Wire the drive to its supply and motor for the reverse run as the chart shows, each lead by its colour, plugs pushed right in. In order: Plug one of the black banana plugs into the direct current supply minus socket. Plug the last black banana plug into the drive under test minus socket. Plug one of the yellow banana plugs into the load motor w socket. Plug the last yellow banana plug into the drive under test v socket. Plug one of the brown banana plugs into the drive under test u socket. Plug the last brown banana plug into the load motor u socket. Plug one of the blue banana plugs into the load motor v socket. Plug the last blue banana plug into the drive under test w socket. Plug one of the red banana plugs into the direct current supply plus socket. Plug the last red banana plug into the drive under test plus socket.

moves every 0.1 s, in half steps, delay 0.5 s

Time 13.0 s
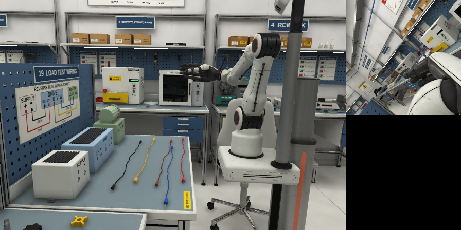C510 R517500649402499482482488598136t521485675i530648677m506649678r482650673l460647646e596474532

hold
Ri499500500m500498500
Ri497500500m500473498r500485502l500497502
Ri494500500m501437479r501441491l502469509
Ri493500499m502422446r502416458l509424494
Rm503444439r503428424l511413455
Rm502476456r501467433l506445432
Rm501495483r501494464l502484451
Rm500498491l501501481
Ri499501500m500500493r501500498l501501494
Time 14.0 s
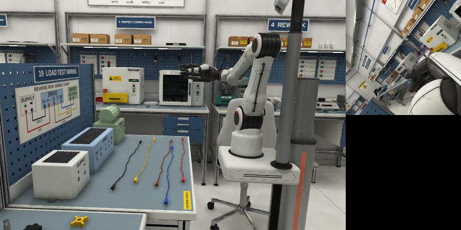C510 R517500649402499482482488598111t521484675i524647677m507585655r483590662l464610655e596474532

R491506495497496497500t500506501i499496500l501501495
R478518486492492493500t500511501i500490500l500501496
R463532479491486489500t500513501i500488500
R454542471486482485500t500513500i500489500
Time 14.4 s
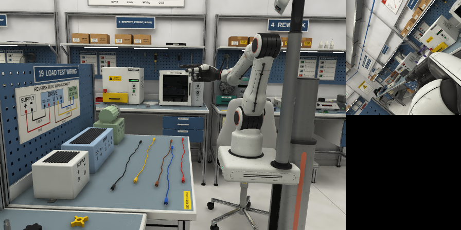C510 R517500649402499482482488598097t521484675i522643678m509562611r485557595l469555590e596474532

R448550463484480481500t500512500i500488500
R446556456483478477500t500513500i500488500
R445558453484478476500t500513500i500489500
R448562450485478474500t500512500i500488495
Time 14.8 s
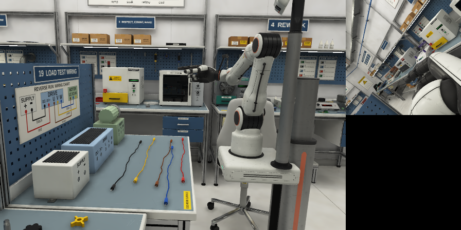C510 R513504646403503476475493597082t522495677i522633678m509562605r486557594l470555585e597474534

R453562447485478471500t500510499i500488489
R456564447485478471500t500509494i501488482
R460564445489478470500t500510486i502489483
R464566443492480469500t500509484i502490490
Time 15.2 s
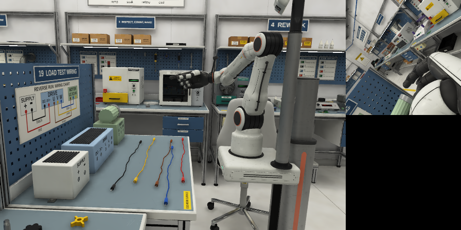C510 R501516636409512459460510591059t522511677i521619678m509562605r486557594l469555585e600472539

R467564443495480469500t500503491i502490496
R470568443496480468500t501506491i501490500
R473566442497482466500t502510494i501495500
R476566442500482466500t502511495i500495500
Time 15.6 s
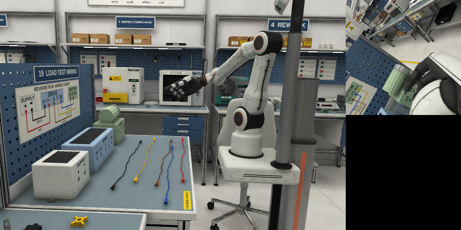C510 R491531623422525443450529581036t522525671i523602660m509562605r486557594l469555585e601471546

R479566442505482467500t501508498
R480564446508482470500t501505500
R482564447510482469500t500502500
R481562449513482469500t500502500
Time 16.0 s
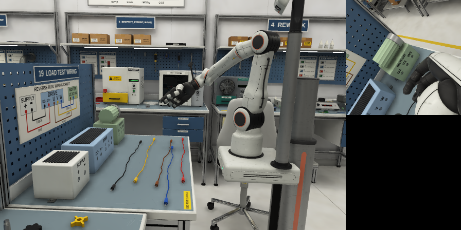C510 R485547609438538431447545572022t523533657i525591657m509562605r486557594l469555585e601469553

R479558448518482473500t500503500
R478556449521482476500t500501499i500497499r500500499l501500499
R473552448524482478500t501504498i501494498m500500497r500501496l501500497
R468548449526482482500t500501499i500498499m500500501r500500499l501500500
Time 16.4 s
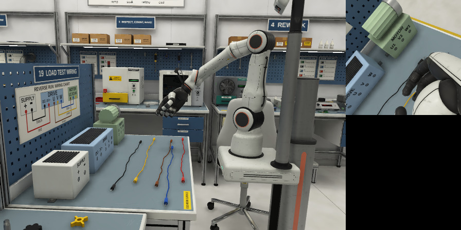C510 R481562597459554426450555567012t524542655i525589657m509562605r486557594l469555585e597469560

R463544445529480488500t500501500i500501500m500500501r500500501l500500501
R457538442531480492500t500500501
R453532436530478496500
R449528427527476502500
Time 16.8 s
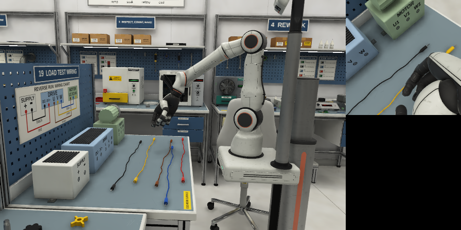C510 R477576585482570431451555568009t524544654i525587656m509562604r486557593l470556584e590468565

R448522419525476508500
R449516412522476511500
R452512409519476511500
R456510407515476513500
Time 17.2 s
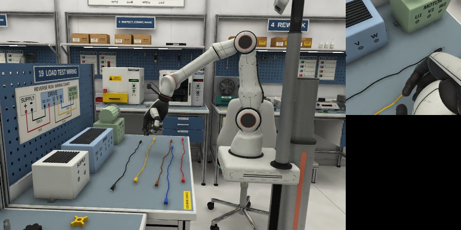C510 R468586573498584446444543570008t525545654i525588656m509561605r486557594l470555585e581469567

R463506402511478515500
R470504400510478516500
R475504400507476516500
R480504401504478514500
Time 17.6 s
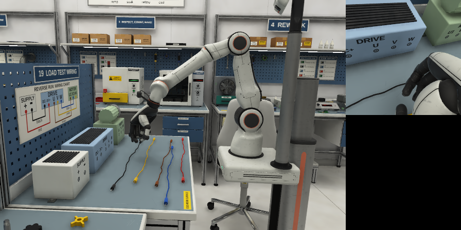C510 R456591554502593462429528565008t525545655i525588656m509561605r486557594l470556585e572471563

R485502400502478513500
R491502403501478511500
R499500412499482510500
R501500425499484510500
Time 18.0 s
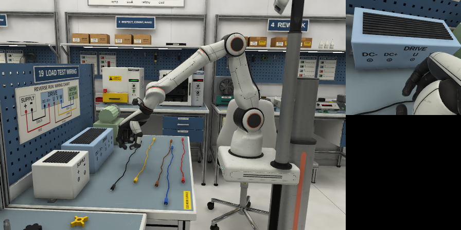C510 R449592532498596471416514552008t525545655i525588656m509561605r486557594l470556585e566473558

R504500437499486507500
R506500447498488506500
R505498457496490505500
R506500463497492503500
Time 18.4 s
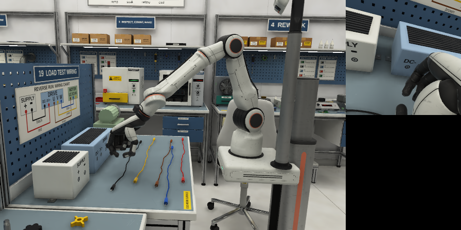C510 R446593510495596473408506539008t525545655i525588656m509561605r486557594l470556585e562475552

R505500470497494503500
R507500474499494504500
R506498484499494502500
hold
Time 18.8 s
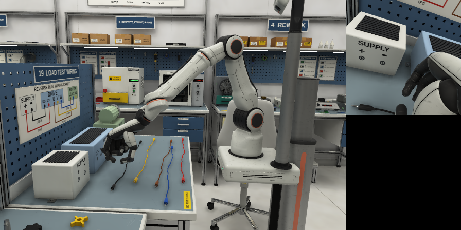C510 R446594497493596473404502529008t525545655i525588656m509561605r486557594l470556585e561476548

hold
hold
hold
hold
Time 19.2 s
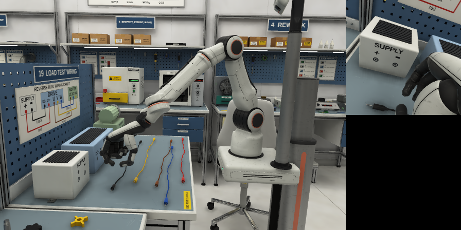C510 R447594491493596472403500525008t525545655i525588656m509561605r486557594l470556585e561476547

hold
R503496505
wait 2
R502498501
hold
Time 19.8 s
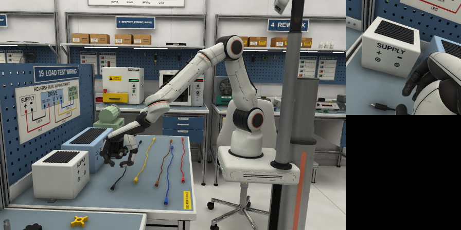C510 R447594491493596472403500524008t525545655i525588656m509561605r486557594l470556585e560476547

R501504498
R497532482
R495558466500498503500
R493570462500496503500
R493564465
R496544480
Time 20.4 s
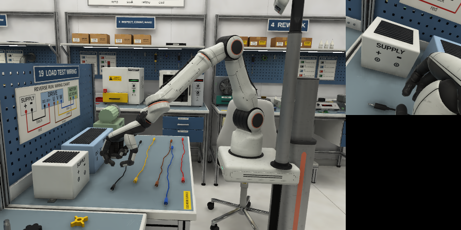C510 R447594491493596472403500524008t525545655i525588656m509561605r486557594l470556585e560476547

R501526493
hold
hold
R502498501500498500500
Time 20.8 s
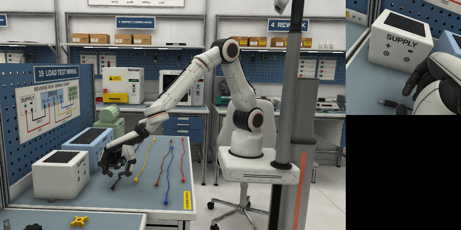C510 R446607484493596472403500523008t525545655i525588656m509561605r486557594l470556585e552482540

hold
hold
R502500501
R502502501
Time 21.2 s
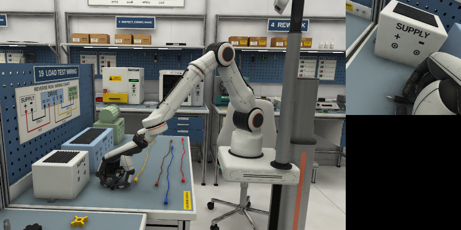C510 R446612482493596472403500523008t525546654i525588656m509561605r486557594l470556585e550484538

hold
R500502503
Rt499499501
hold
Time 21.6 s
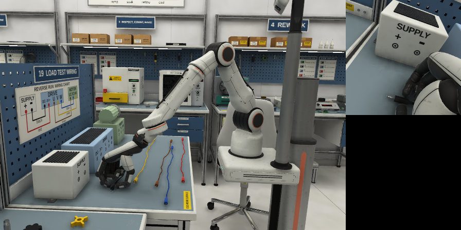C510 R446612482494596472402500522008t525546654i525588656m509561605r486557594l470556585e550484538

Rt499502501i500498501
Rt499505501i500496501
Ri500495500
Rt500504500i500495500
Ri500495500
Rt500502500i501495500
Rt500498500i500499500
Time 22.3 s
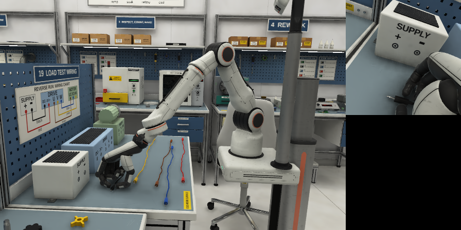C510 R445612482493596472402500522005t524547654i525586657m509561605r486557594l470556585e550484538

Rt501506497i502493496m500500498r500500498l501500498
Rt502515492i503485491m500500496r500500496l501500496
Rt503522488i504479487m500500495r500500496
Rm500500495r500500496l501501496
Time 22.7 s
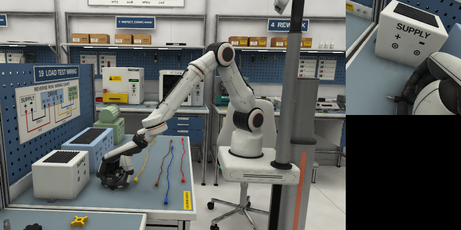C510 R445612482493596472402500522000t525551654i526581657m509561605r486557594l470556585e549484538

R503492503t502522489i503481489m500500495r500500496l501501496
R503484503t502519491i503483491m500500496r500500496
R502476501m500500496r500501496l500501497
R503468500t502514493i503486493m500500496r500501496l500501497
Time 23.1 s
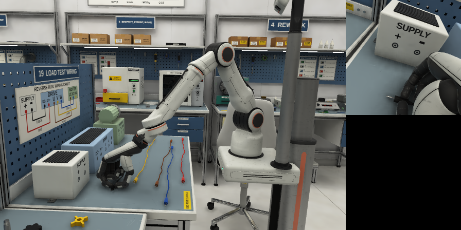C510 R445612482494596472402500522000t525552653i527578655m509561601r486557590l470556582e549484538

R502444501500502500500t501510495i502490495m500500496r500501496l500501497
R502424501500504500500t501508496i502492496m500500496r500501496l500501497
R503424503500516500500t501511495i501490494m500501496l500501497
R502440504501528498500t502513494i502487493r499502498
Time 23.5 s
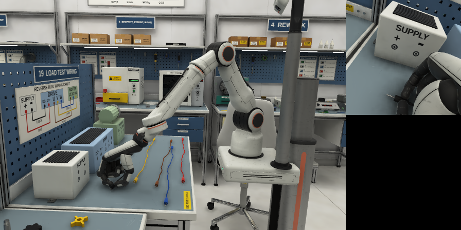C510 R445610482493596472402500522000t525553653i526578656m509562596r486557586l470557577e551483539

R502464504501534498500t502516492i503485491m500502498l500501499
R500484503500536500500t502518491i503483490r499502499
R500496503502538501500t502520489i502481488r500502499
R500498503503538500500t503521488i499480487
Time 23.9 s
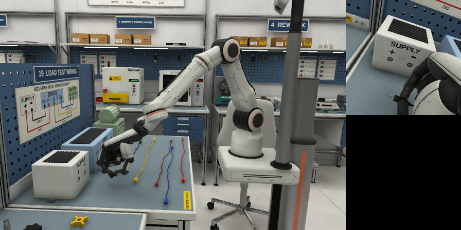C510 R445596482491596472404499528000t525553654i527578656m509562591r486558581l469558574e557479542

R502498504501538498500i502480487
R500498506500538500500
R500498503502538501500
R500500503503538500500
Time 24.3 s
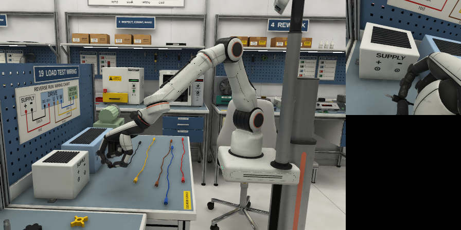C510 R445591483484596475415500552000t524553654i528578656m509564589r486560580l469559572e558479539

R500500503503540500500
R500500503500540500500
R499498502500538500500
R497498503500538500500
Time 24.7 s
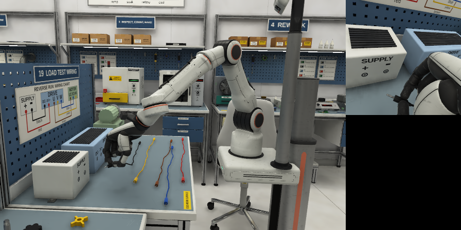C510 R445591484478596480433500574000t524553654i526578656m509564588r486561580l469559572e555483533

R499498502502536501500
R500500503503534500500
R499502502501532498500
R496504502500528500500
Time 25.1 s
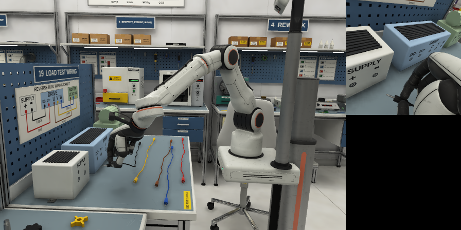C510 R444591485474596488458500591000t524553654i526578656m509564588r486561580l469559572e550488527

R493506505500524500500
R489508504500520500500
R485514503500516500500
R482520503500512500500
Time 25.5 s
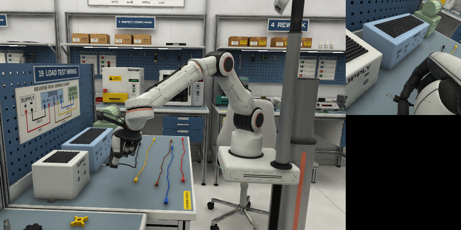C510 R443591485472596495483500599000t524553654i526578656m509564588r486561580l469559572e544496521

R479522503500508500500t505521488
R479520503
R483518504499502502500
R487514502t505520488i503482488
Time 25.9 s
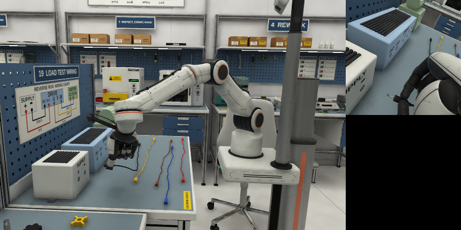C510 R441593486472596500499500600000t524553654i526578656m509564588r486561580l469559572e539504517

Rt505516491i503485491m500501499r499501498l500501499
Rt504511494i501489494m500501498l500501498
R502496501t502508495i498492495m500501499
R502498501i499492495l501500500
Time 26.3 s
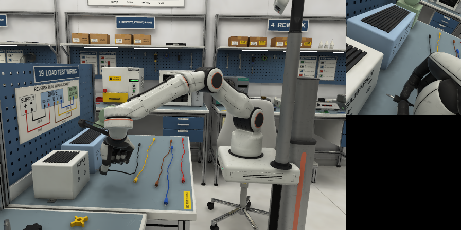C510 R436598486472596501503500600000t524553654i526578656m509564588r486561580l469559572e534510516

Rt503509495m500500501r500500501l501499501
hold
hold
R493498502500498500500
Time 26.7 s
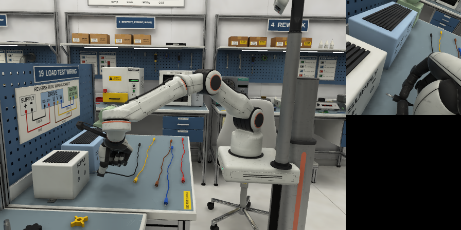C510 R435599486472596501504500600000t525553654i527578656m509565587r485561578l468561571e534512515

R483500501
R479502503500496500500
R479500503500496500500
R482498503500496500500i501493496m500499501
